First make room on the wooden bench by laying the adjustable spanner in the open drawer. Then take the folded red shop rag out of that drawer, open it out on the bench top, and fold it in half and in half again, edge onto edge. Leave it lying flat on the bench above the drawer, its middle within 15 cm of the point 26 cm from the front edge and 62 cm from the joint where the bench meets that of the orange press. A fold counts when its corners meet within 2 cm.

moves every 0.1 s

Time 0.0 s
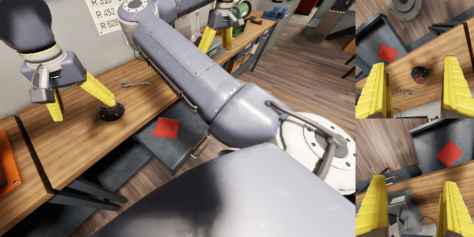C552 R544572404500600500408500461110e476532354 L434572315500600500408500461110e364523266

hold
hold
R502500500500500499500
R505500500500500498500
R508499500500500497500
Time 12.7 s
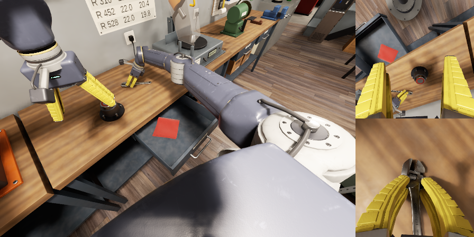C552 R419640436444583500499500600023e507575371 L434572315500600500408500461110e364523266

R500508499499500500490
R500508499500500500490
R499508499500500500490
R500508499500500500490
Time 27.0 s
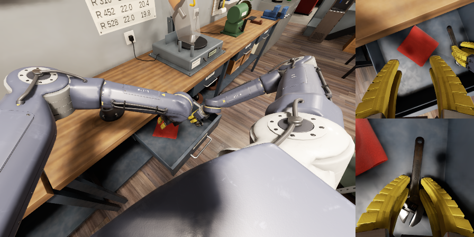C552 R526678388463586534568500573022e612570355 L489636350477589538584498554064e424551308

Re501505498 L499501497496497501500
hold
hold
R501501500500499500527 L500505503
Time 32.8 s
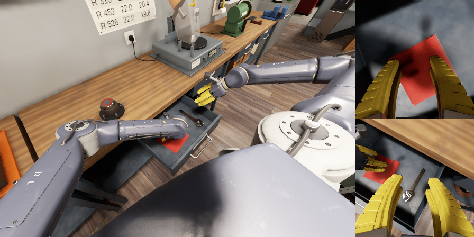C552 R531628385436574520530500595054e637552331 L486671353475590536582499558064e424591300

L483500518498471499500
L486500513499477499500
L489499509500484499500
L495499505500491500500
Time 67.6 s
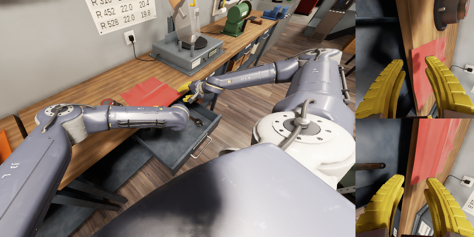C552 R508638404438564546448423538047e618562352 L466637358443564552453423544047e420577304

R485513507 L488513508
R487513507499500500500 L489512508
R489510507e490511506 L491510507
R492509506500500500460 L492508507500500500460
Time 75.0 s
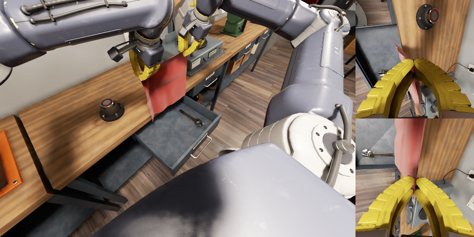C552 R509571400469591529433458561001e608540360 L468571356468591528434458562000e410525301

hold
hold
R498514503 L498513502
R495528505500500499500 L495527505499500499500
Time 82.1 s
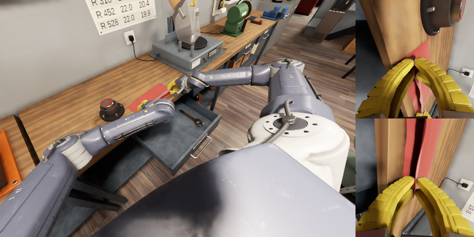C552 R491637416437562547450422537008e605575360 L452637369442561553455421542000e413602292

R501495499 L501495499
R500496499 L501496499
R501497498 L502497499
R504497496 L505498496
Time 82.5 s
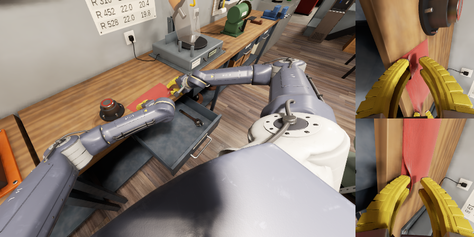C552 R491636416437562547450422537021e606574359 L452636369442561553455421542021e413602292

R509497492 L509497492
R515493487 L515494486
R518489484499502500540 L518489484500500500540
R515484486495508500540 L514486486499501498540e511513496
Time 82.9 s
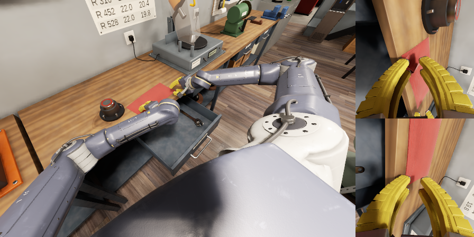C552 R497633411438562547450422538021e611571356 L458633364442562554455421542021e417607290

R509480491490515499540 L508484489497502497540e504506498
R503475494486521498540 L504479489495504496540e491486506
R499474493482526498540 L503474486493505495540e477459515
R491480493480529497540 L495473483491506494535e465443516
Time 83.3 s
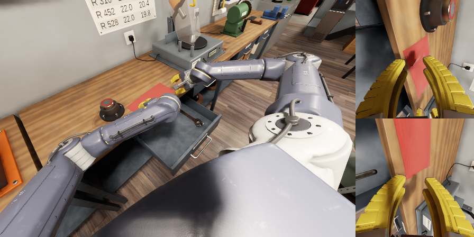C552 R499623408453572550464432564047e610568358 L461624358449568553453427549044e414601293

R482490495480530497540 L486475479490506493500e459444508
R473498496480530497540e444504531 L480478478490506492500e456452499
R467502496480530497540 L477481478490506492500e456459492
R463503496481529497532 L475484479490506493500e457463487
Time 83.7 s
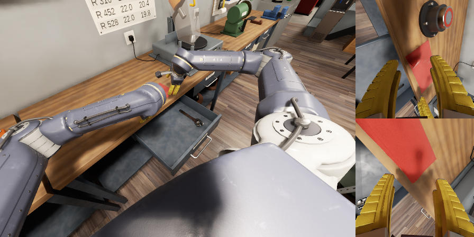C552 R489621406475587542496455589092e589569369 L454615349461579547451439563067e396581293

R462505495481529497500 L474484479491506493500e458465483
R462505495481529497500 L474484480491506493500e460470480
R461505495481529497500 L474484480491506493500
R462505496481529497500 L476485481492506493500
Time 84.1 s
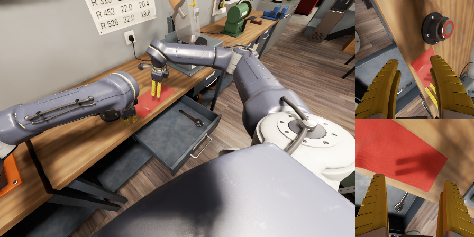C552 R473623404493597523534481592110e563571377 L443608341473588540453452574067e380570285

R464505496482527497500 L479487482493505494500
R471503496485522498500 L484490487494503496500
R479502497490516499500 L489493491496502497500
R490501499495509500500 L495497496
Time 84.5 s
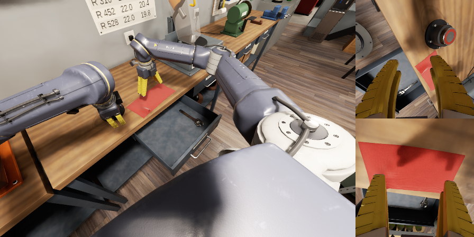C552 R461625403500600502562499578110e544572378 L436604335481592533454462580067e371567278

L498499498
hold
hold
R501514498500499500500
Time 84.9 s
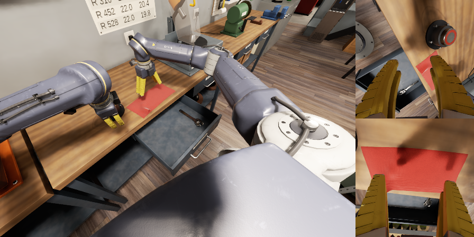C552 R460625402500600500564500576110e543572378 L435603334482593533454462580067e371567277

R502527496500498499500
R503534495500498499500
R502532496500498500500
R501527497
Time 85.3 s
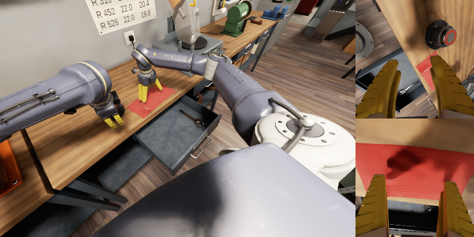C552 R461635401501600500563500578110e543579377 L435603335482593533454462580067e371567277

R500520499
R500511499
R501504500
hold
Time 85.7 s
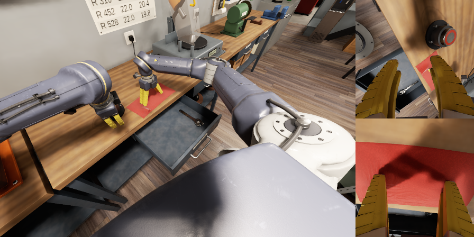C552 R461643400500600500562500578110e543582376 L435603335482593533454462580067e371567277

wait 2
R500501500
R500503500
R500504500
R500503500
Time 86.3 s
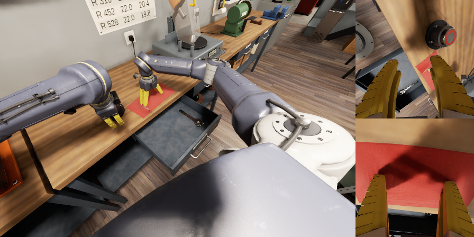C552 R461643400500600500562500578110e543582376 L435603335482593533454462580067e371567277

R500503500
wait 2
R500503501500502500500
R499503504500506500500
R498503507500512500500
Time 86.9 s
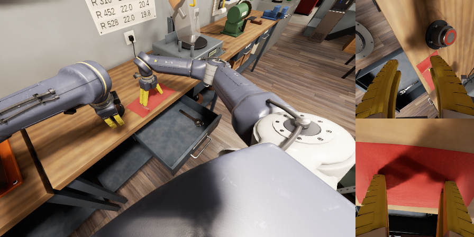C552 R461643401500600500565500576110e543583376 L435603335482593533454462580067e371567278

R498503510500516500500
R498503511500518500500
R498503512500519500500
R498503511500520500500
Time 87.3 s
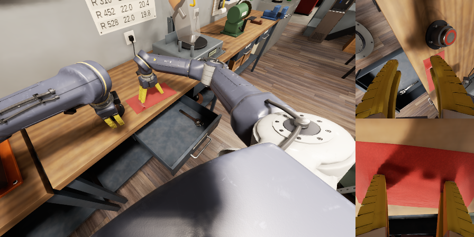C552 R460643405500600500581500558110e541584375 L435603335482593533454462580067e371567278

R498503511500520500500
R499503510500520500500
R499503510500520500500
R499503509500520500500
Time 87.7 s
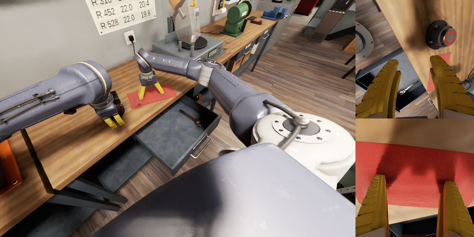C552 R459643410500600500594500533110e538585375 L435603335482593533454462580067e371567278

R500503508500519500500
R501503507500519500500
R502503507500520500500
R502503506500520500500
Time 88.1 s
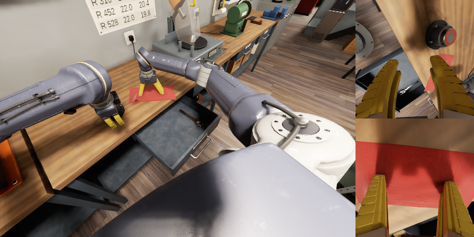C552 R459643413500600500600500506110e536586374 L435603335482593533454462580067e371567278

R503503505500520500500
R504503504500520500500
R504503503500520500500
R504503503500519500500
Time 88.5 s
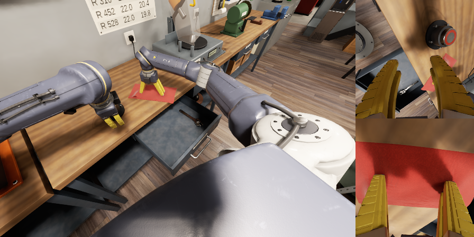C552 R460643415500600500598500482110e536587374 L435603335482593533454462580067e371567278

R505503503500519500500
R505503502500520500500
R505503502500519500500
R504503502500516500500
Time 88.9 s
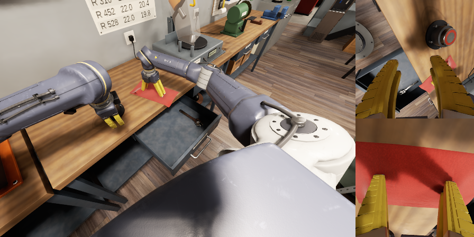C552 R462643416500600500588500453110e537588373 L435603335482593533454462580067e371567277

R504503502500513500500
R503503501500508500500
R501503500500504500500
hold
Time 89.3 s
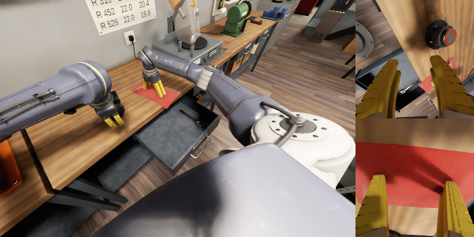C552 R463643416500600500582500443110e537589373 L435603335482593533454462580067e371567277

hold
hold
R500498500
R500494500e502493503
R500488500e504486505
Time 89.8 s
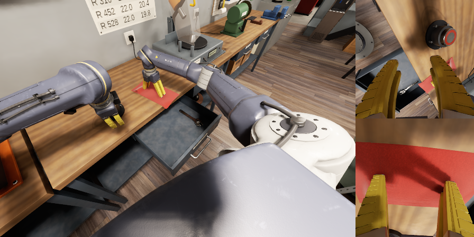C552 R463642416500600500582500442110e538588373 L435603335482593533454462580067e371567277

R501482500500500501460e507481507
R504477499503500504460e519483506
R508475495506500508460e534490504
R519479488509500514500e556508497
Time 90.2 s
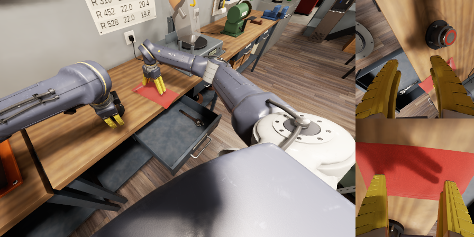C552 R464635416496600504582505442109e546582376 L435603335482593533454462580067e371567277

R528484481511500518460e571522487
R537488477512500520460
R540491475512500520464
R538497475512500518500
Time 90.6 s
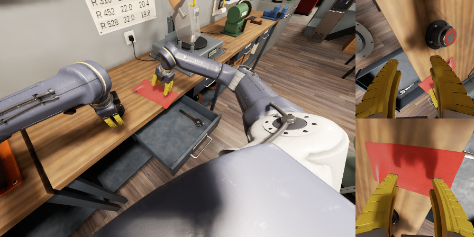C552 R478628406469592523575539447071e577591368 L435603335482593533454462580067e371567277

R534502477511499517500
R531505479509499515500
R528508481508500514500
R525511483508500512500
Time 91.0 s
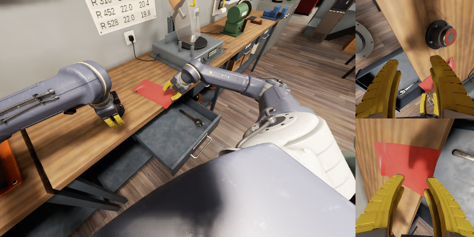C552 R491629397450579535564562455047e603594353 L435603335482593533454462580067e371567277

R523512484508500512500
R522511485507500511500
R519509487506500509500
R511506492504499506500
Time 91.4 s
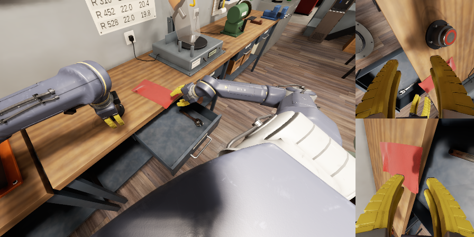C552 R500634390439566543554575462047e619592341 L435603335482593533454462580067e371567277

hold
R501500500
hold
R500501500
